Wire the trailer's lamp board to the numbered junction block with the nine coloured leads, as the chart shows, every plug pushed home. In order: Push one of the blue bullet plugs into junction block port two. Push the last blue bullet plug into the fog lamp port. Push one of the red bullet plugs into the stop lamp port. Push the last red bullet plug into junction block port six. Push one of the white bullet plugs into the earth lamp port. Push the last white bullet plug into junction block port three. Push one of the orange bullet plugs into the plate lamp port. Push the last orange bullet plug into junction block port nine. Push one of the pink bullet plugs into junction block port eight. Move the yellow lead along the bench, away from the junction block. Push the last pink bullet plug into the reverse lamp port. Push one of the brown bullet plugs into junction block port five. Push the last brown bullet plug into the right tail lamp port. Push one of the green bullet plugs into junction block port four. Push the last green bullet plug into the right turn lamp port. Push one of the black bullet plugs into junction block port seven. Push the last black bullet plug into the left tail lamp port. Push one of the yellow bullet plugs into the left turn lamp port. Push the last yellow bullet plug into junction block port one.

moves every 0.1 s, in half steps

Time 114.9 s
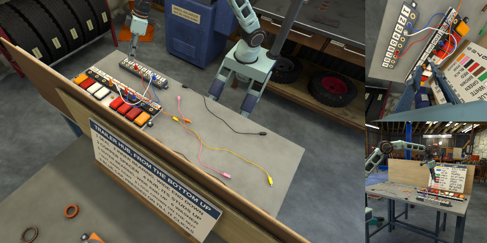C554 R446654459470593481519486403028e547592505

R602478485500516464500
R604490471501516462500
R599500461502514465500
R590512445502514465500
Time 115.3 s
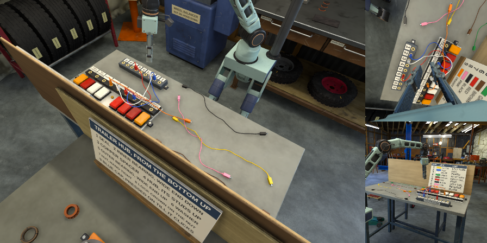C554 R468652452493598484503484401028e551590503

R585522432500514464500
R567534422500514464500
R555542414500516464500
R544546414500514464500
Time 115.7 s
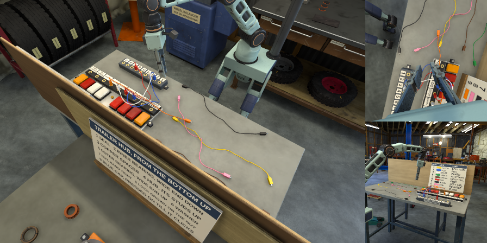C554 R482659435517597484488486402028e545598494

R539550413499514466500
R539556413501514467500
R542560417501514467500
R542566424498514467500
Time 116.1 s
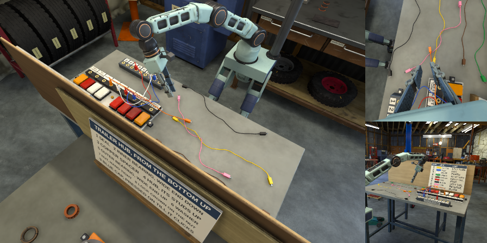C554 R491671416540590482475492404028e535616481

R541570436498514467500
R542572449499514470500
R539574464499512473500
R533558479499510480500
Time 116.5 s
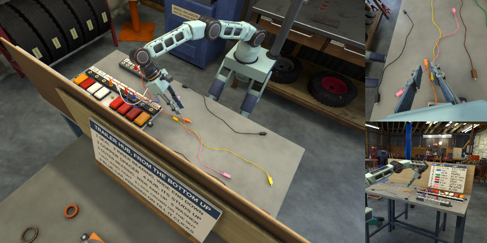C554 R500687406556579477465498407028e530629476

R523544487499508487500
R513524492499504494500
hold
hold
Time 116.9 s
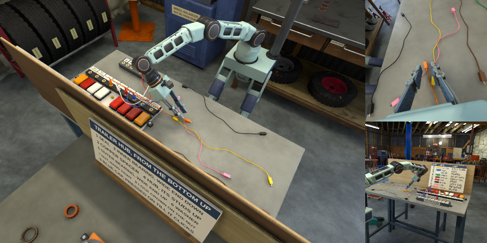C554 R502691405559577475462499408028e529630477

hold
hold
R506510499500500500494
R513520499
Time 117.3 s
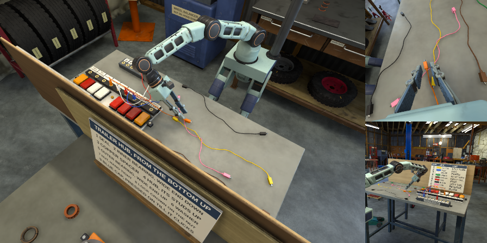C554 R503693405559577475462499407022e530630477

R516526498501500498500
R516524498
R512522496
R511516498
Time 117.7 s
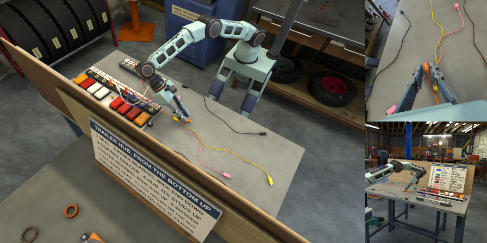C554 R506698404560576476462500407022e530628477

R508512498
R506508499
hold
R500502500
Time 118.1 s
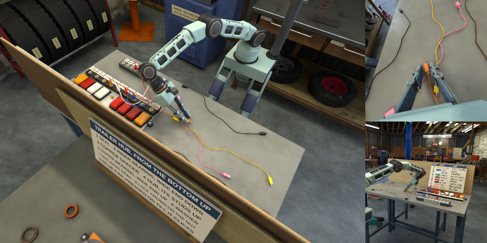C554 R507699404560577476462500407022e531627477

hold
hold
hold
R500500500500500500478
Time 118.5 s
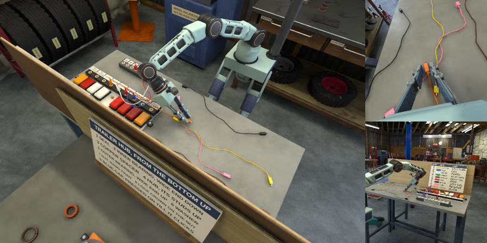C554 R507700404559577475462500407021e531627477

hold
hold
hold
hold
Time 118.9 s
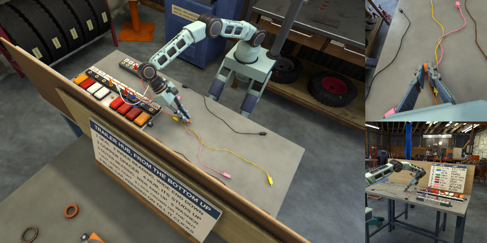C554 R507700404559577475462500407012e531627477

hold
hold
hold
R494478506499498502500
R491452510497494508500
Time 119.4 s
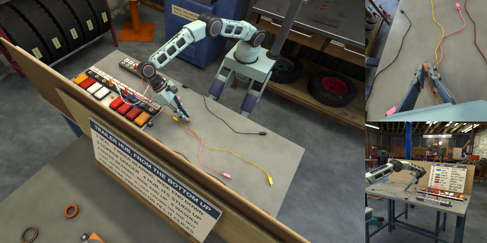C554 R506696405559577476463499407012e531627477

R486430517494490515500
R484418520491484520500
R479408524489480524500
R475406529489478527500
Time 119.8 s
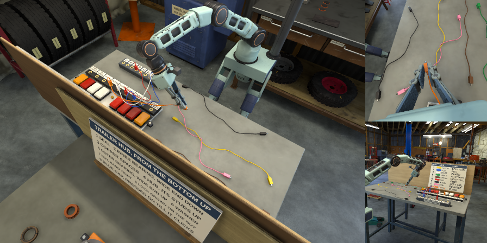C554 R502678410548584476476487404012e536615481

R470408538488478528500e521448533
R463418547488478528500
R455432556489478527500
R449442562489478527500
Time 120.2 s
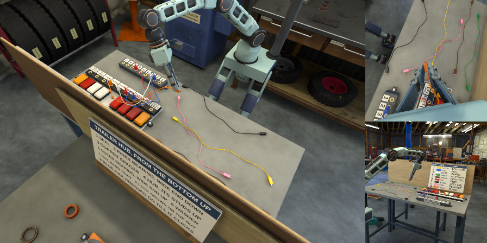C554 R493661421533591475497475403012e540605489

R442452567489478527500
R441460573489478527500
R438468577488478528500
R438476577488480528500
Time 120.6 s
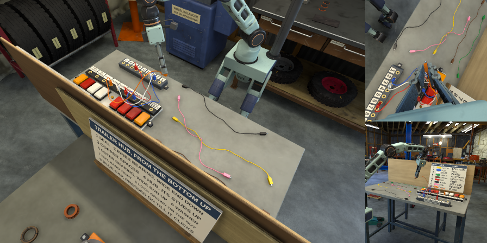C554 R480652437518594471519468407012e543598499

R435480579488478528500
R435484579488478528500
R435488579488478528500
R436490580488478528500
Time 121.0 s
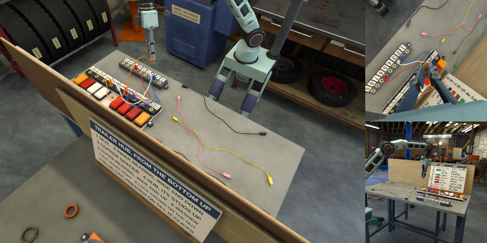C554 R466649454503593464541466416012e545593510

R433496581490478529500
R437502578488480528500
R436508580488480528500
R436514580488478528500
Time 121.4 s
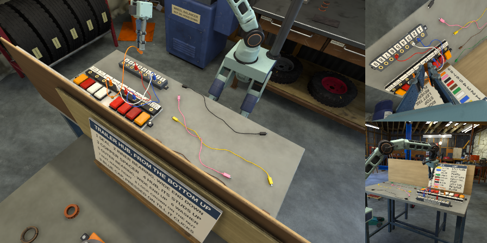C554 R452650472490589455561470427012e545593521

R436522577488478528500
R436528577488480528500
R437534576488480528500
R439540572488478528500
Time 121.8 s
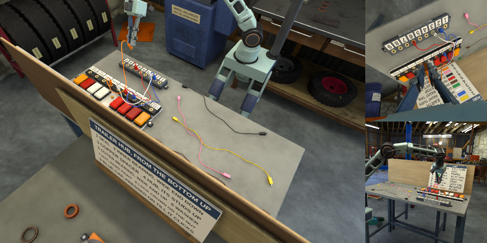C554 R438656489481581445578478441012e540597532

R440550571488478528500
R442556567488478528500
R446568558488480528500e465564566
R453578545488480528500e466570561
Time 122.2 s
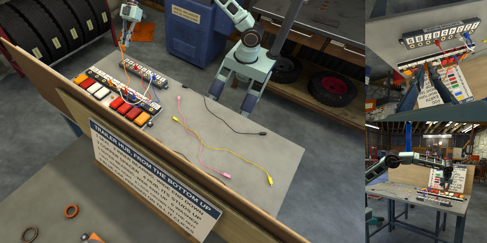C554 R425670503475571434590491456012e531610545

R467582528490482525500
R478578512492486519500
R487562501495492511500
R491544499
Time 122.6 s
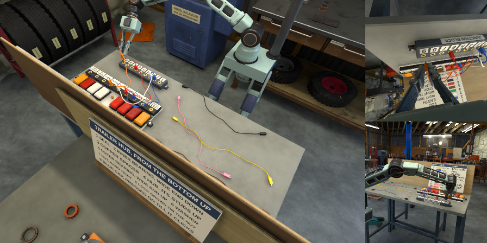C554 R421685506473564428594500465012e526622553

R497520498
hold
hold
R501500498
hold
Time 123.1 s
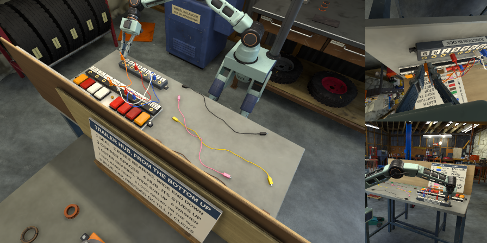C554 R420687505473564428594500465012e525624553

R500502500
R500504500
R502506501500502500500
R503508499
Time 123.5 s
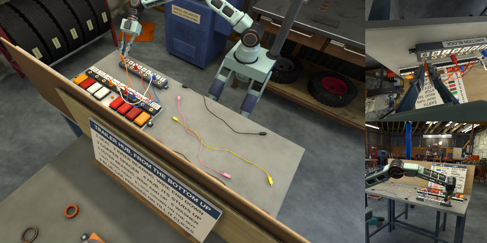C554 R421688505472564428593500464012e525623554

R500508500
R500510500
R500512500
R500512500
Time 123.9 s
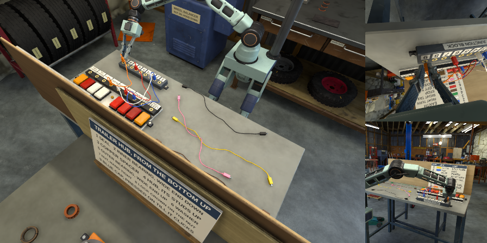C554 R421690505472564428593500464012e525624554

R500512500
R502516501501500498500
R504520501502500497500
R504524501505500496500
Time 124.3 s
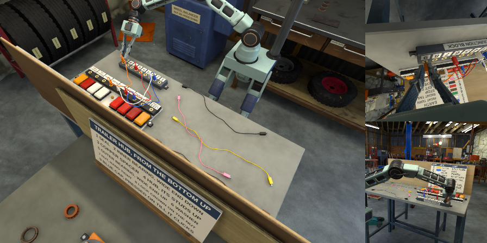C554 R421690505471563428593500463012e525624555

R504530501
R504534501504498493500
R507534500504498493500
R508536498507498493500
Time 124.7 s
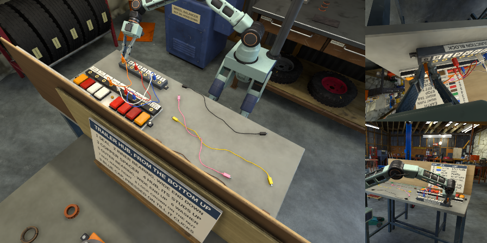C554 R421691506471563428593501463011e525625555

R508540498
R508544498507498490500
R508548498
R511554498508498488500
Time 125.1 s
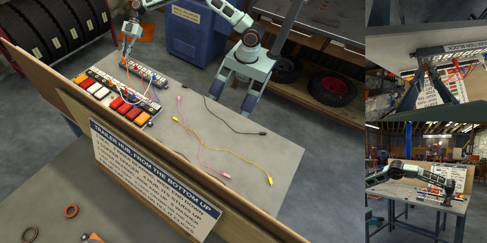C554 R421691506471563428593500463011e525625555

R511558498
R511562498511498488500
R496506499501500498500
hold
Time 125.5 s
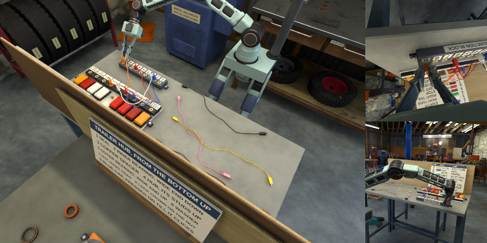C554 R421692506472563428593499463011e526625555

hold
R497506498
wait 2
R497502498
R497498498
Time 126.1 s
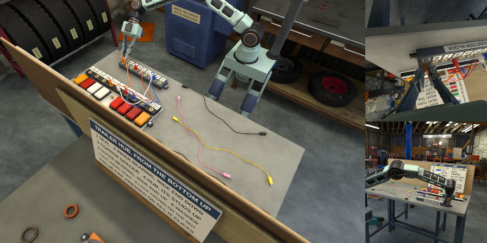C554 R421692506472564428593499463011e525625555

hold
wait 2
R498502499
R498506499503500499500
R498512499506498499500
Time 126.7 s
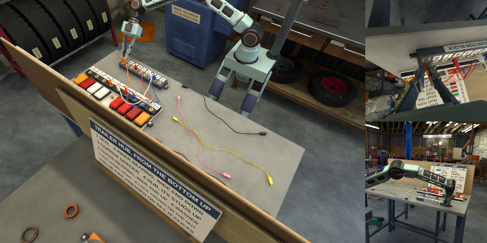C554 R421692506472564429593499463011e525624554

R499518497507498497500
R501524498505500496500
R501530498505500496500
R503534499506500494500
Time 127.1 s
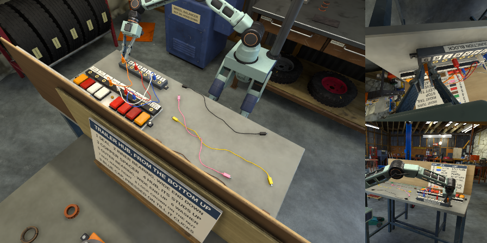C554 R421692506473566430593500464011e525625553

R504540501
R506544499506498494500
R506546499
R506548499
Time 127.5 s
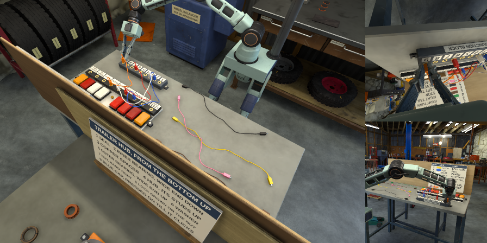C554 R421692506472565429593500464011e525625553

R506550499
hold
hold
R501530498506498494500
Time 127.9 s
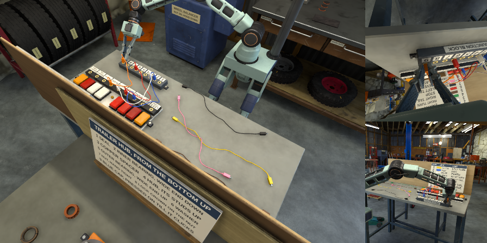C554 R421692506472565429593501464011e525625554

R497514498504498498500
R497512498
R498510496
hold
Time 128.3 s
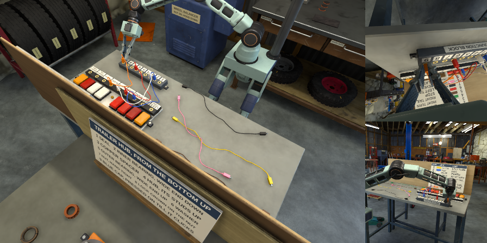C554 R421692506473566430594500465011e525625553

hold
R498514496504502498500
R498518496508502496500
R498524496509500494500
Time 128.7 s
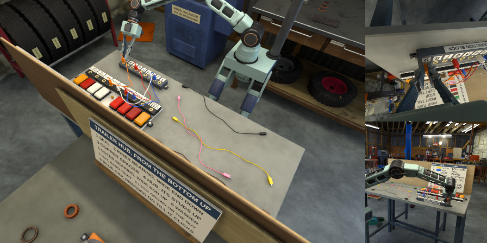C554 R421692505473568431593500464011e524624552

R499528497510500492500
R502534497512500493500
R502540497512500493500
R504544498510500492500
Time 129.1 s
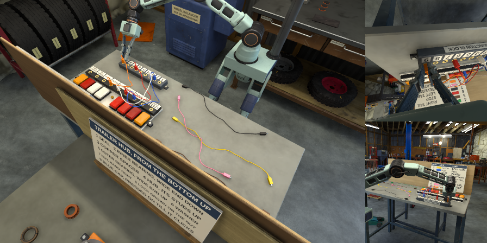C554 R421692505474571434593500464011e524623549

R504544498509500490500
R506548499
R506550499
R507552500
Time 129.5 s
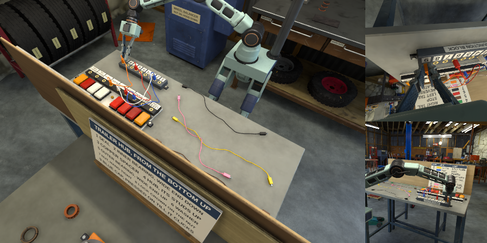C554 R421692505474572435593500463011e523624549

hold
R507554500
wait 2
R501530498506498494500
R497512498503498499500
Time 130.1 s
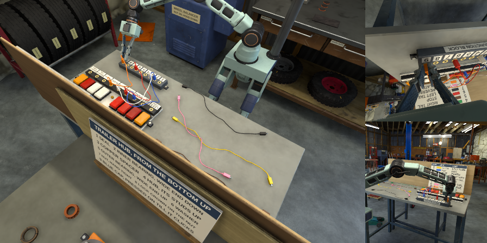C554 R421692505475572435593500463011e524623549

R495506497
hold
hold
R498502499500500500500
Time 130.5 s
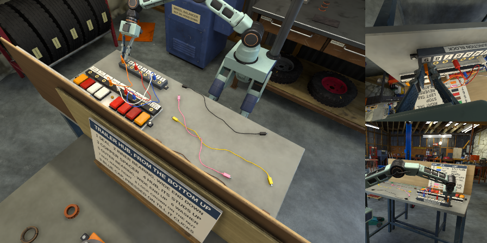C554 R420692505475572436593500464011e524624548

hold
hold
hold
R500500500
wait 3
R500500500500500500510
hold
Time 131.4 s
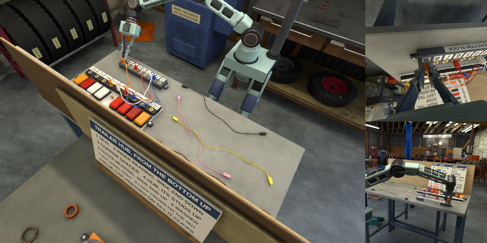C554 R420692505475572436593500464011e524623548

hold
hold
hold
hold
R499482502
